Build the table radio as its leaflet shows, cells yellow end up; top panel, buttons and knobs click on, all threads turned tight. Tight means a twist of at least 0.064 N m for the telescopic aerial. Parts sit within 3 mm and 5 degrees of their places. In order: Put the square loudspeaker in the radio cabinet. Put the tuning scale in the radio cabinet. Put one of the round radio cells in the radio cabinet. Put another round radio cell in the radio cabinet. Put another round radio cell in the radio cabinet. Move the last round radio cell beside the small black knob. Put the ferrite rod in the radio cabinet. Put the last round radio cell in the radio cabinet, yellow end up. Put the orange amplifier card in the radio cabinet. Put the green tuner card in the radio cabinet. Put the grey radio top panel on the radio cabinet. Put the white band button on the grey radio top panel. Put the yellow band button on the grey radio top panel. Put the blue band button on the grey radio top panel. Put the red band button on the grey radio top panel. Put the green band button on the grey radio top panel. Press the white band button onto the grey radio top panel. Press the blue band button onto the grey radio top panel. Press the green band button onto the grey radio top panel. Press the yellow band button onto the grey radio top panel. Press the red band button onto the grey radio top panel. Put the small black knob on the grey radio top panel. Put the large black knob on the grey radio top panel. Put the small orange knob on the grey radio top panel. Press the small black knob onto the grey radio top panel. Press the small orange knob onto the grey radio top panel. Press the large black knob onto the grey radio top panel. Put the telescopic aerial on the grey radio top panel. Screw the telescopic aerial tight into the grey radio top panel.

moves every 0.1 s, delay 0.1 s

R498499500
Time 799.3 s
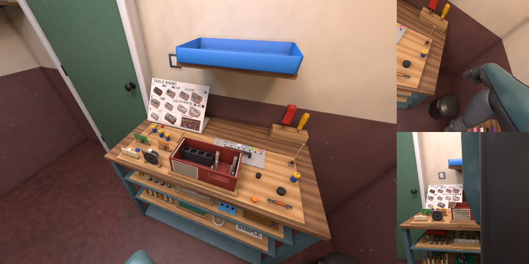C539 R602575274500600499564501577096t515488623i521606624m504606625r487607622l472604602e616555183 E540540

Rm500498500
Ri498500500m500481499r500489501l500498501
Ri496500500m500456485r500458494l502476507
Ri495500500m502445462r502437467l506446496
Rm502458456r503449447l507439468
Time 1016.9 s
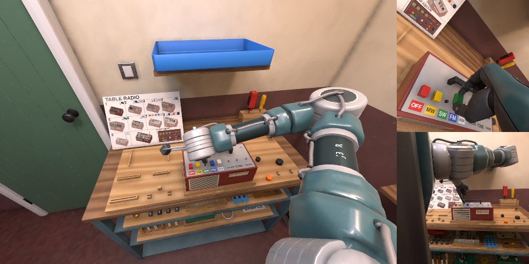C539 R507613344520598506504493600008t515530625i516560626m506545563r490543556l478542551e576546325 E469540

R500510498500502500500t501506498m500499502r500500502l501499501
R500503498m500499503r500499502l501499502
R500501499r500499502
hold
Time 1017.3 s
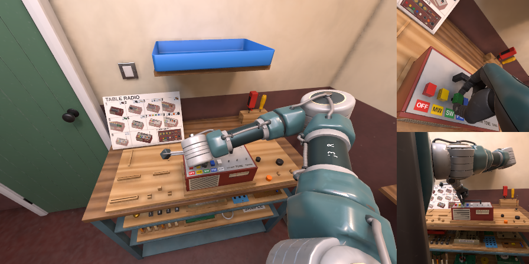C539 R507616344520598506506493600008t516529624i516560625m506544566r490542558l479541553e575547325 E469540

hold
R499499499500497500500
R500499500499494499500
R500499500499493499500
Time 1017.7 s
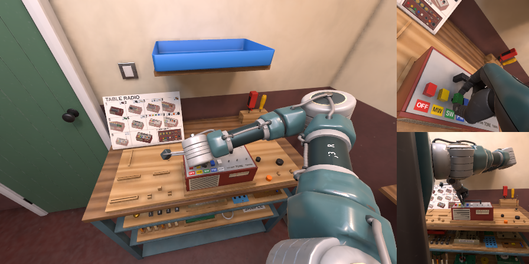C539 R507616345521598506502494600008t516529624i516560625m506544566r490542558l479541553e577548325 E469540

R500499500499494500500
R499501499499496500500
R499503499e502498499
R499504499
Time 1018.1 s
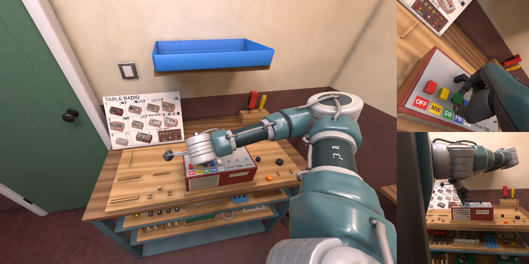C539 R507617345521598506496495600008t516529624i516560625m506544566r490542558l479541553e578548324 E469540

R499503499
R500504498
R500504498
hold
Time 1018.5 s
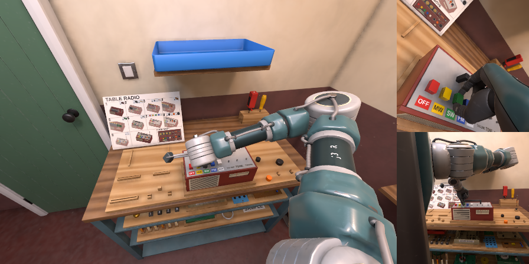C539 R507619345521598506496495600008t516529624i516560625m506544566r490542558l479541553e578548324 E469540

hold
hold
Rt500503499i500497499
Rt500499500i500499500
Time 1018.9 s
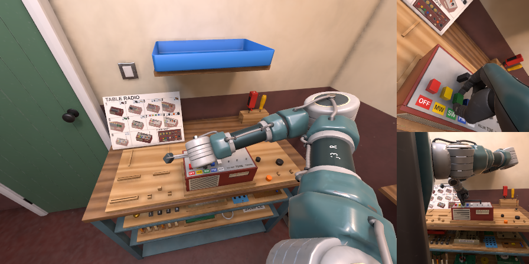C539 R507619345521598506496495600008t516529624i516560626m506544566r490542558l479541553e577548324 E469540

Ri500501500
Rt500498500i500502500
Rt500498500i500502500
Rt500497500i500503500
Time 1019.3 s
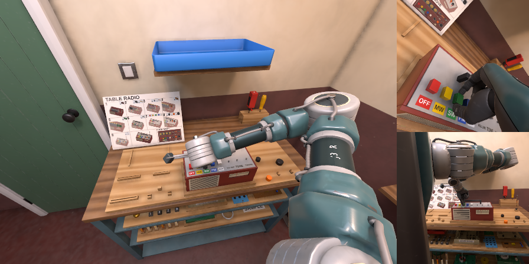C539 R507619345521598506496495600011t515527624i516562626m506544566r490542558l479541553e577548324 E469540

Ri499505500m500500502r500500502l500500501
Rt500499500r500499504l500499504
Rt500501500m500500502r500499505
Rt500501500m500500502r500499504l500500503
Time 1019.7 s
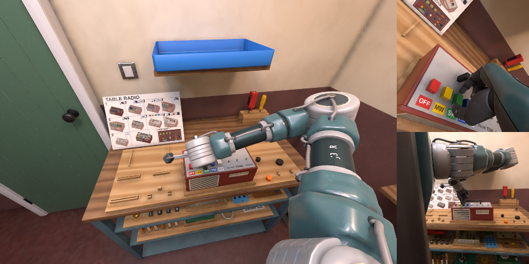C539 R507619345521598506496495600015t515525624i515567626m506544568r490541562l478540556e577548324 E469540

R500494499500499501500i500501500m500500502r500499503l500500502
R501485499499499502500m500500502r500500502
R507475500499497504500m500500502r500500502
R517469501498495508500m500500502l501500501
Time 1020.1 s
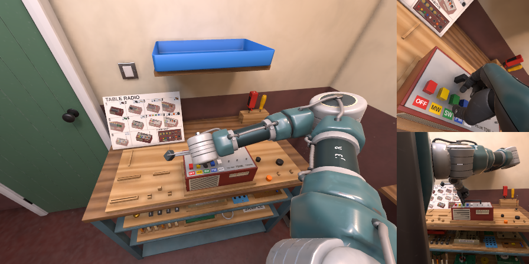C539 R508614345518598505494496600015t515526624i515568626m507544570r490541565l478540558e582547321 E469540

R528476503497493511500m500500502
R536493504496493511500m500500502l501499501
R532509504497494509500m500500502
R519517503498496506500m500500502
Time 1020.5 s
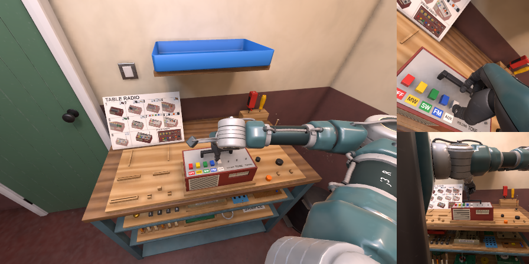C539 R520610347503600501485500599015t515526624i515568626m507544573r490540566l479539559e602555302 E469540

R507516501499498503500
R501510500
R500504499
hold
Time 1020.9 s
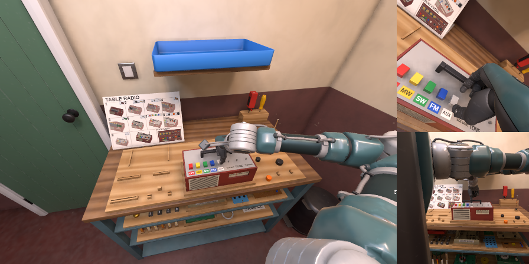C539 R522614348500600500483500599015t515526624i515568626m507544574r490540566l479539559e605557298 E469540

hold
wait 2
Rt500505500i501494500
hold
Ri500494500
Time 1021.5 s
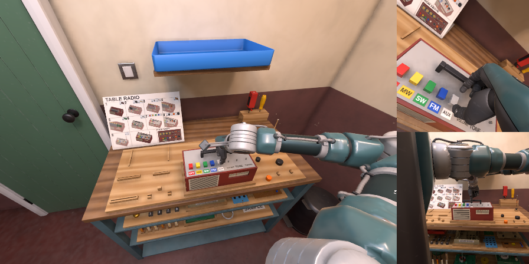C539 R522615348500600500483500599011t515528624i515566626m507544574r490540566l479539559e605557298 E469540

Rt500504500i500494500
Rt499504500i500494500
Rt500504500i501495500
Rt500504500
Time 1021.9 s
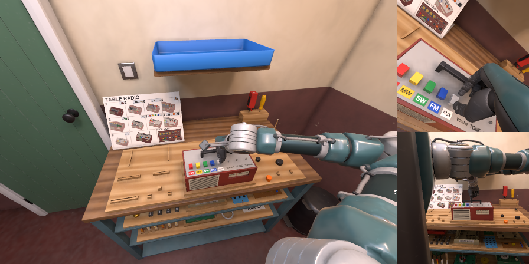C539 R522615348500600500483500599003t515533624i516558626m507544574r490540566l479539559e605557298 E469540

Rt500501500i500498499
Rt500504499i500494498m500500499r500500499l500500499
Rt500502500i499500500m500500501r500499500l500500501
R499501499t500503499i500498499m499500500r500500499l500500501
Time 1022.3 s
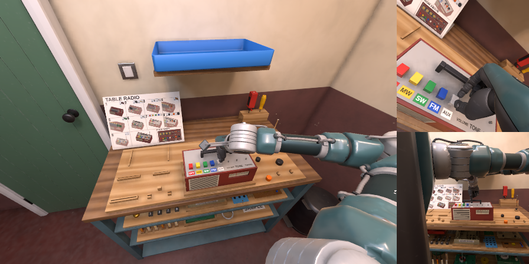C539 R522615348500600500483500599000t515537624i516553625m507544573r490540566l479539559e605557298 E469540

R499504498t501506498i501495498m500500498r500500498l500500499
R499505498t500500501i500502500m499500500r500501500l500500499
R499504498m500500501r500500501l501500500
R499503498500501500500t499498501l500500501
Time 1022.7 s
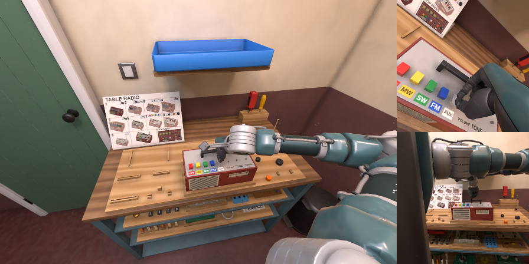C539 R522616348500600500483500599000t515539624i517554624m506544573r490540565l479539559e605557299 E469540

R499503498500504500500
R499507499500504500500
R499513499
R500516498i500500501
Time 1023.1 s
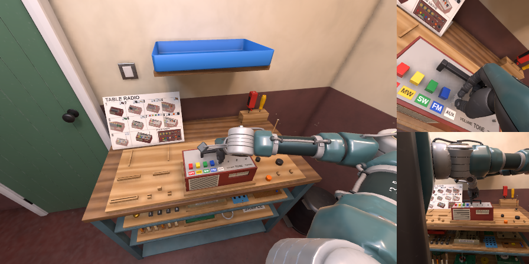C539 R521617348500600500487500599000t514537624i516555625m506544574r490540566l478539560e604557300 E469540

R500516498t501504499i500499500
R500510498t502508498i501495498m500500498r500500498l501500498
R500499498t502512496i501491496m500500497r500500497
R492493498498499500500i502490496m500500497l501500497
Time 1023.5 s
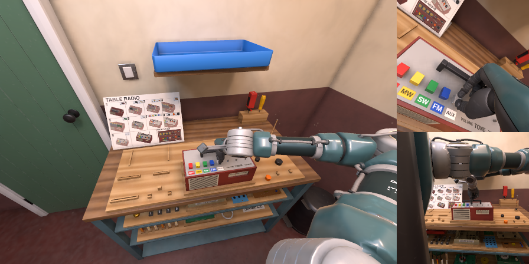C539 R521618348500600501487499599000t514538624i516556625m506544573r490540565l479539559e604557301 E469540

R478492495499496500500m500500497r500500497
R473494494500495500500t502508497i501494498m500500497r500500497l501500497
R484499495t502507498i501495498m500500497r500500497
R496501498i501494498m500500497r500500497l500500498
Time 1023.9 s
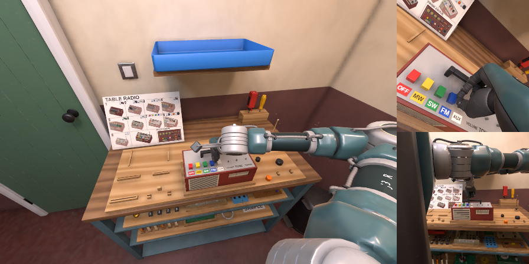C539 R514616346500600499482501598000t514542623i517553624m506544570r490540562l479539556e600555306 E469540

R501502498m500500497r500500497l500500498
R501503499501503500500m500500497l500500498
R499503499501508500500t501496501i499503501m500500503r500500507l500500506e494495505
R498507499500508500500r499502506l499501505
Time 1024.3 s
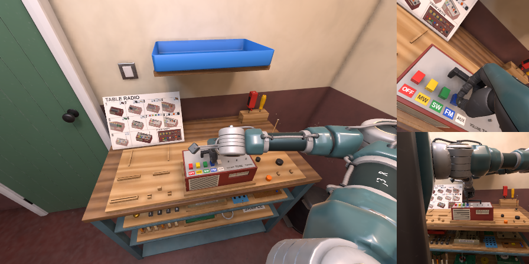C539 R514617346500600499484501599000t514542623i517553624m506544566r490540559l479539553e599555306 E469540

R499514499500505500500t501496501r499502505l500500505
R501517498t501498501i499503501m500500505r500500502
Rt502503500i500498500m500500503r500499500
R501511499t503506498i501494498m500500499r500500497l501500497
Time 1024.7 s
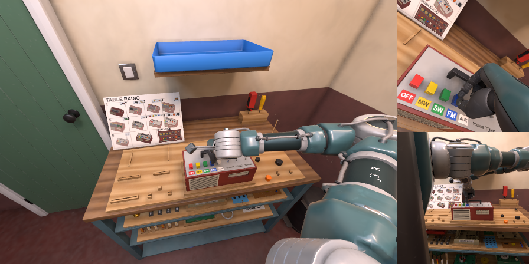C539 R514618348499600501492499600000t513541623i516554624m506544571r490541565l478539559e597554310 E469540

R501501499t503508497i501492497r500500497
R493495497498497499500m500500497r500500497
R478493494499492499500t502507498m500500497r500500497l501501498
R474494493500491500500m500500497l501501498
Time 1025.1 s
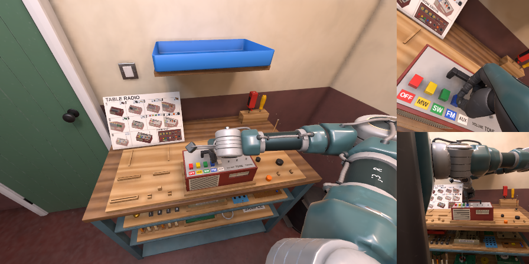C539 R512616346500600499489501599000t514543623i517553624m506544570r490540562l479539556e595552310 E469540

R484498495m500500497r500500497l500500498
R496501498t501495502i500503502m500500503r500500502l500500502
R501502499
R501503499500501500500r500500503l500499503
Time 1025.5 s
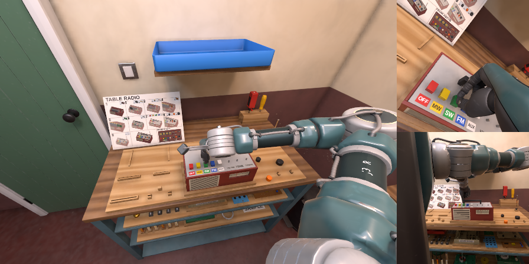C539 R507616345500600499483501598000t514541624i516555625m506544569r490540561l479540555e593552313 E469540

R499504498500503500500t500498500m500500504r500500502l500500502
R498507498501504500500r500500502l500500502
R499508498r500500502l500500502
R500499499500499500500r500500502
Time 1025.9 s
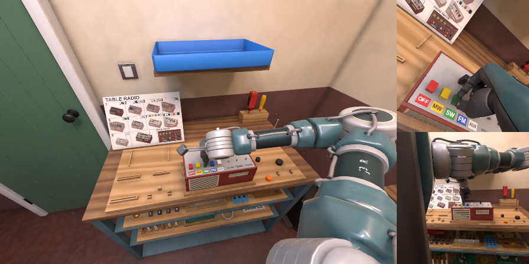C539 R507617345499600500486499599000t514538624i517556626m506544574r490540564l478539558e592552314 E469540

Ri499500499
hold
hold
hold
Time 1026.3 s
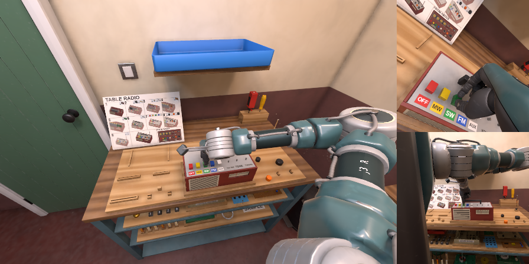C539 R507617345499600500485500599000t515537624i516555625m506544574r490540566l478539559e592552313 E469540

R499497498t501501500
R499495498t501506499i501496499m500500499r500500499l501500499
R500495498t501510497i501492497m500500497r500500497l501500497
Rt501510496i502490496
